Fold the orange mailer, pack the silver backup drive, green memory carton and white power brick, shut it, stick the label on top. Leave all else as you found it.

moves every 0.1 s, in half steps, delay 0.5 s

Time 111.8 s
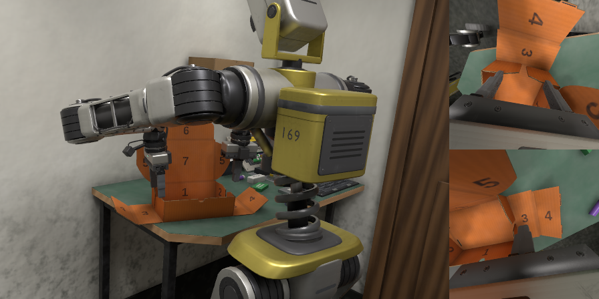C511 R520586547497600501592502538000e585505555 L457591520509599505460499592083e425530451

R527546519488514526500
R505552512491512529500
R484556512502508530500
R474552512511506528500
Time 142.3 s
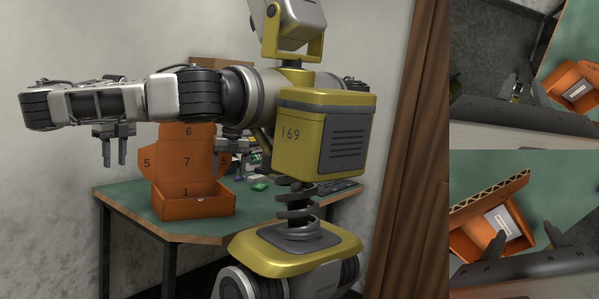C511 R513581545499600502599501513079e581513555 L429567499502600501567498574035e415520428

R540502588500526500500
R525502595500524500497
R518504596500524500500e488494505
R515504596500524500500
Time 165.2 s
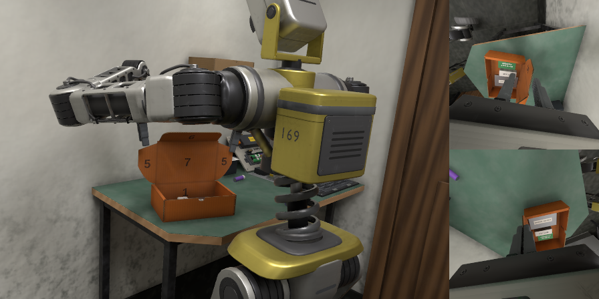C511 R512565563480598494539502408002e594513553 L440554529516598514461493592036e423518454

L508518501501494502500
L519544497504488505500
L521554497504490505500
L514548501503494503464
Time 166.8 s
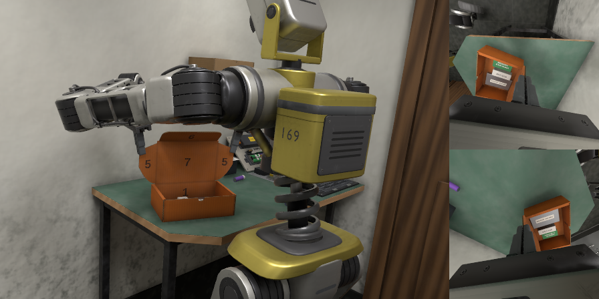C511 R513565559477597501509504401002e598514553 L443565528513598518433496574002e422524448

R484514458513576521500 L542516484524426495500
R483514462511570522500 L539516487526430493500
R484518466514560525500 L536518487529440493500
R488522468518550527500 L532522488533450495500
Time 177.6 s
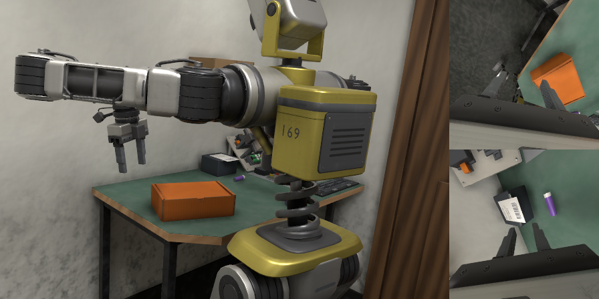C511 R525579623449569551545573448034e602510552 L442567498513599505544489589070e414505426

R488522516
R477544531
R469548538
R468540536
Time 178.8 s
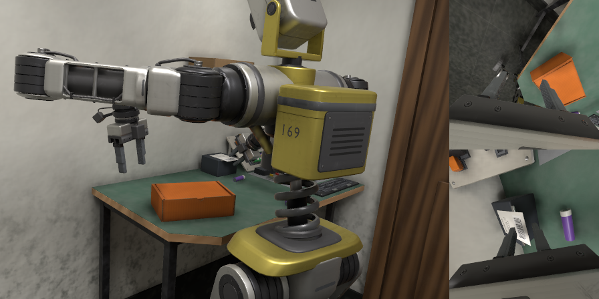C511 R517590635448567553547574452031e584524553 L442567498513599505544489589070e414505426

R506500495497500497500
hold
hold
hold
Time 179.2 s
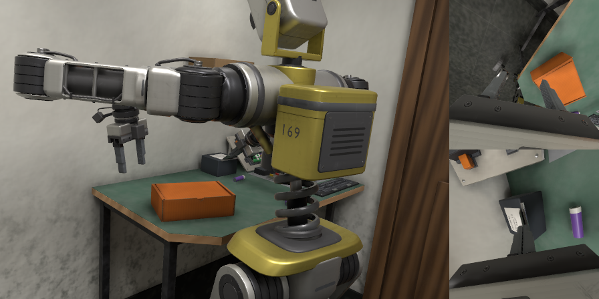C511 R516585636447566554546575453000e584522553 L442567497513599505544489589070e414505426

R505474496
R509448492
R520438480
R525438470
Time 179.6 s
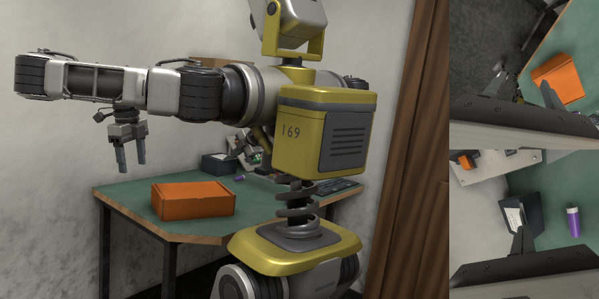C511 R517585636448567553547574452000e586521553 L442567498513599505544489589070e414505426

R517448456499504498500
R503456439499506498500
R487474424498508501500
R474490416498510501500
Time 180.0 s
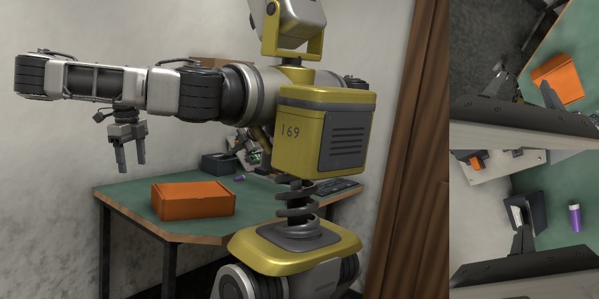C511 R518578635448567553547574452000e588516554 L442567498513599505544489589070e414505426

R466498413500510500500
R462500411500510500500
R465500411500512500500e487504503
R465500411500512500500
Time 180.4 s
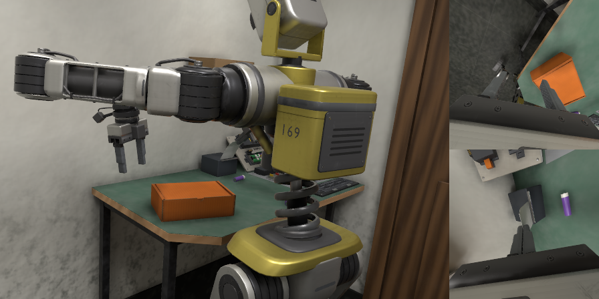C511 R520567621451567555546574450000e602504552 L442567498513599506544489589070e414505426

R465500411498510501500
R463500410498510501500
R465502411499510498500
R465502411499512498500
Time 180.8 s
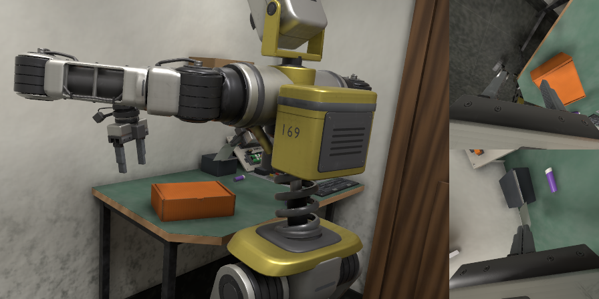C511 R513567604455567558542574447000e603505551 L442567498513599505544489589070e414505426

R465502411500512500500e433504511
R465502411500510500500e423506506
R466504413499510498500e420508503
R467504417500510500500
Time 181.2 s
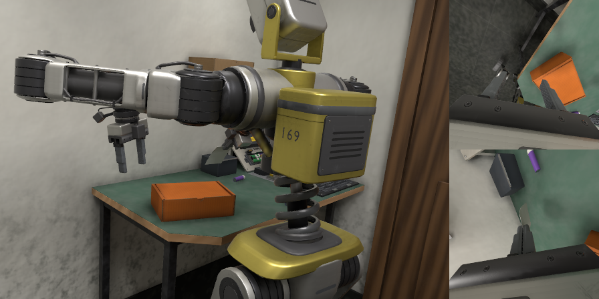C511 R504567582460568562537574443000e595507553 L442567498513599506544489589070e414506426

R467504420500510500500
R470504420500510500500
R471504422500508500500
R468504421500506500500e411500474
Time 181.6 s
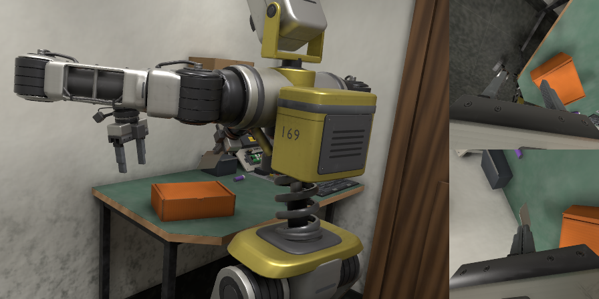C511 R497567562465568565532574440000e579509555 L442567498513599505544489589070e414506426

R468504421e409480469
R472504429e415472463
R483504456502500499500
R495500486
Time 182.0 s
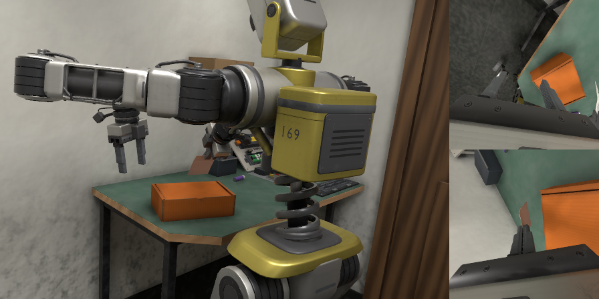C511 R490568545470567567528574438000e560513552 L442567498513599505544489589070e414506426

hold
hold
R502528487498502501500e482498489
R507554475e469510480
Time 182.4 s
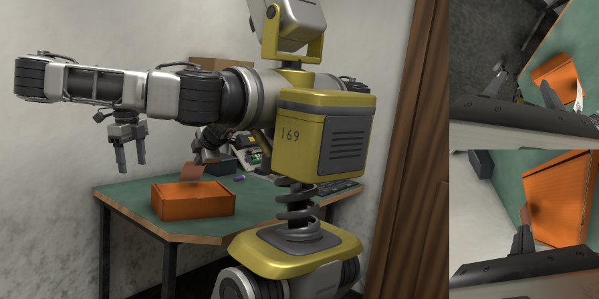C511 R484569531471567568527574438000e546509547 L442567498513599505544489589070e414506426

R509554471500502500500
R512548474
R508542479
R507536483
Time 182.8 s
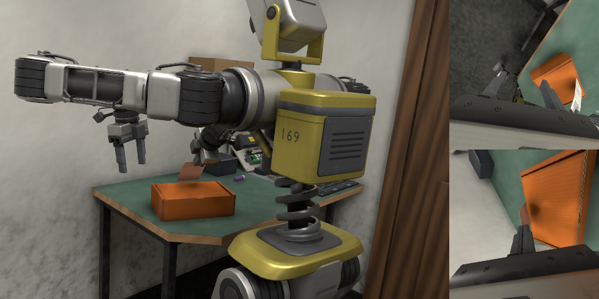C511 R485571529471567568526574438000e542509545 L442567498513599505544489589070e414506426

R507530486 L500500500
R503522492500500500512
hold
R500502497
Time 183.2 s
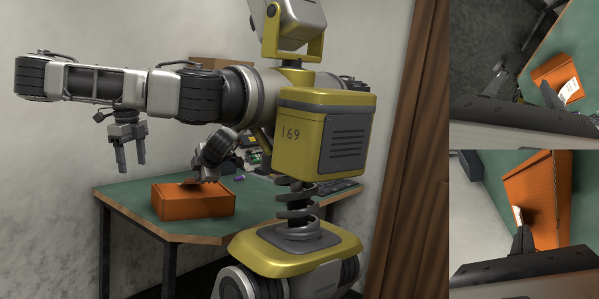C511 R486582524472567569526574438000e537515541 L442567498513599505544489589070e414506426

R500500500
R502498499
R503490492e489484494
R507482481e478470487
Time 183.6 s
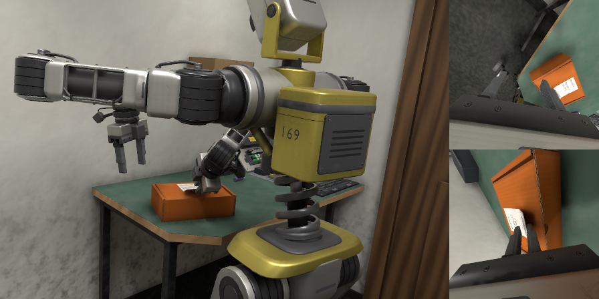C511 R487587522472567569526574438012e536518540 L442567498513599505544489589070e414506426

R510474472e474462483
R512470474e477456486
R508480485e485470489
Re496496495
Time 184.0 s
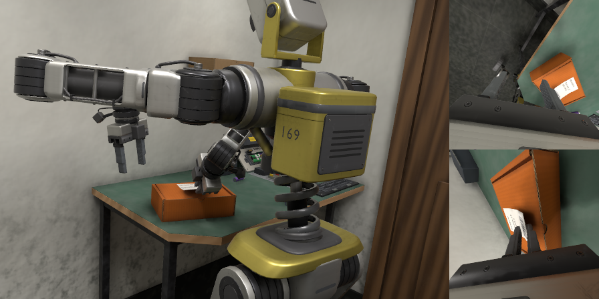C511 R488586521472567569526574438012e536518540 L442567498513599505544489589070e414506426

hold
hold
R493514514500498500496
R488528526500498500488
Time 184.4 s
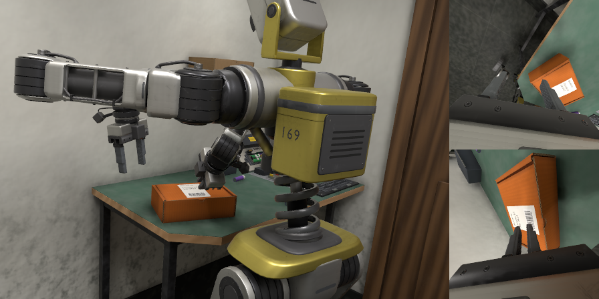C511 R490581516472567569526574438012e531510537 L442568498513599505544489589070e414506426

R488534532
R490532530500498500500
R492532518
R497530505
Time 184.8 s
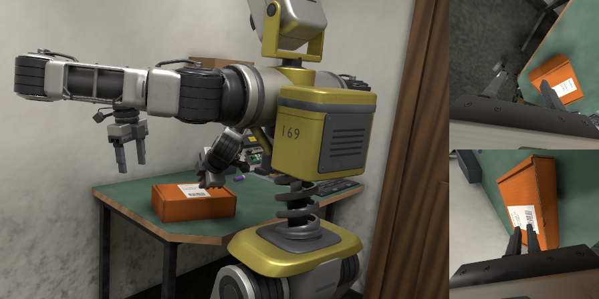C511 R489582517472567569526574438006e531510537 L442567498513599505544489589070e414506426

R499518498
R500510500
R500500500
R497490505
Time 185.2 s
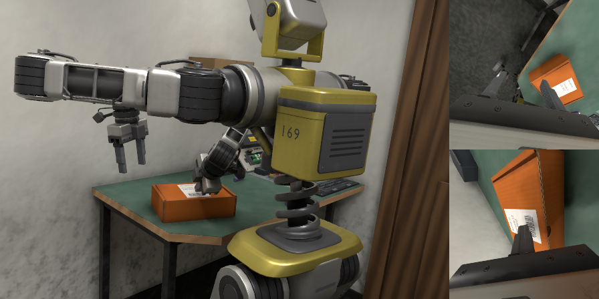C511 R487588523471567569526574439000e532512538 L442567498513599505544489589070e414506426

R486486533
R475490559
R480508544
R492522515
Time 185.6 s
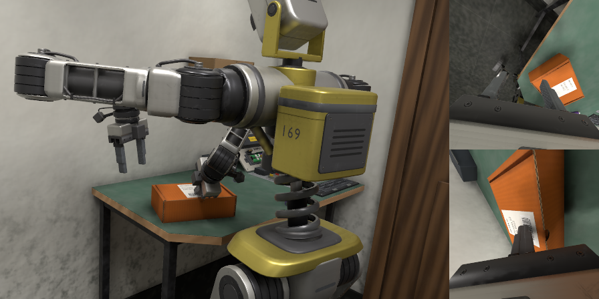C511 R487590523471566569526575439000e532514538 L443567498513599506544489589070e414506426

R500518500
hold
R502500499
R498490504
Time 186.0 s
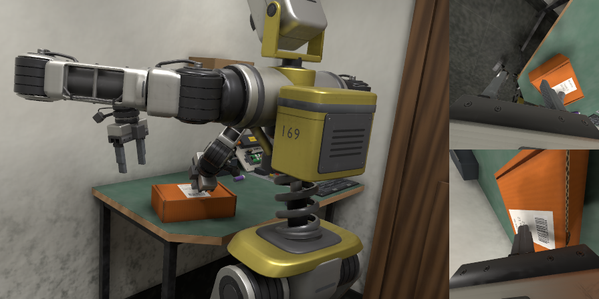C511 R483588531471567569526574439000e535510540 L442567498513599505544489589070e414506426

R486486533
R476490558
R482508543
R492522515
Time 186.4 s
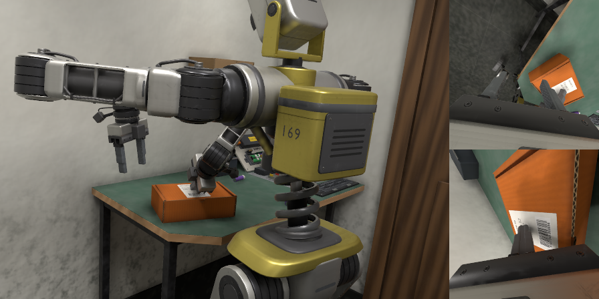C511 R483589532471566569526575439000e535511540 L442567498513599506544489589070e414506426

R500518500
hold
hold
hold
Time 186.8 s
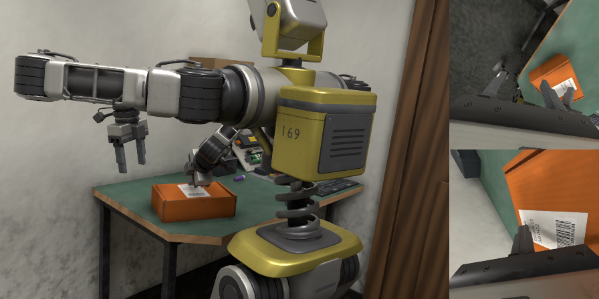C511 R480588540471567569526574439000e538509542 L442567498513599505544489589070e414506426

R512478489496500498500e505476506
R527444485495500497535e516452510
R548430488495500497500e541444523
R567440492492500497540e555448526
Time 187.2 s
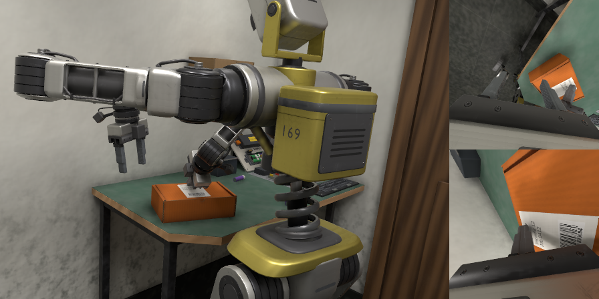C511 R479589541471566569526575439000e538510542 L442567498513599506544489589070e414506426

R574448496489500496536
R573450495489500496540
R574450494489500494521
R570452495490500495500
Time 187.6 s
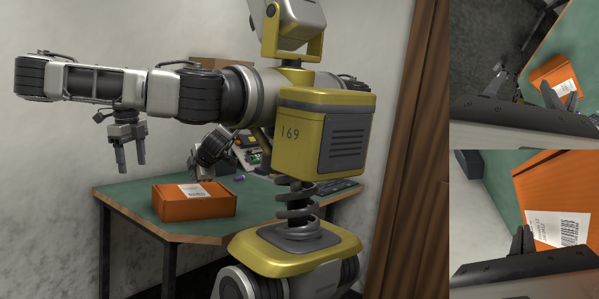C511 R483582539472568567527573437018e540505543 L442567498513599505544489589070e414506426

R543472497495500497500
R516492500
hold
hold
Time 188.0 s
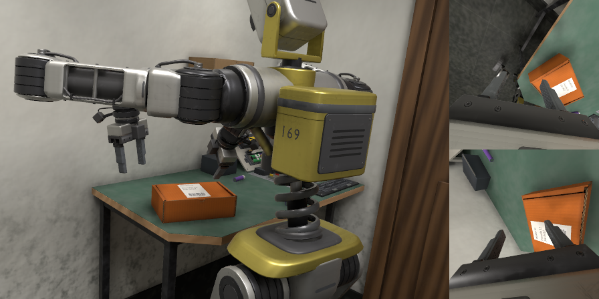C511 R501568537474575561530566431090e558492550 L442567498513599505544489589070e414506426

hold
hold
hold
hold
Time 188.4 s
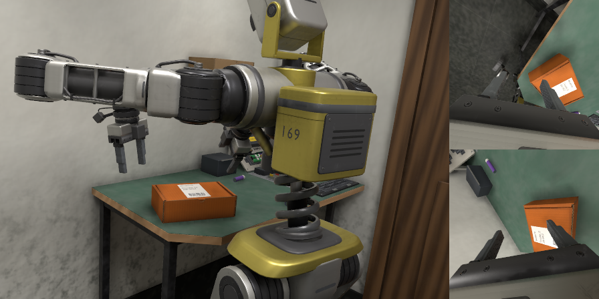C511 R507565537475577559531564430090e564489551 L442567498513599505544489589070e414506426

hold
hold
hold
hold
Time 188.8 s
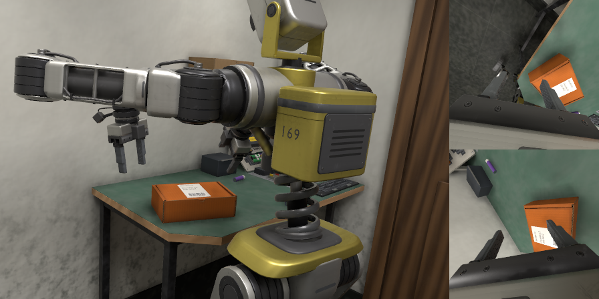C511 R507565537475577559531564430090e564489551 L442567498513599505544489589070e414506426

hold
hold
hold
hold
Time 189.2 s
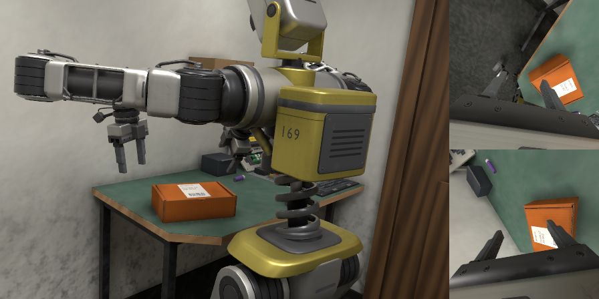C511 R507565537475577559531564430090e564489551 L442567498513599505544489589070e414506426

done
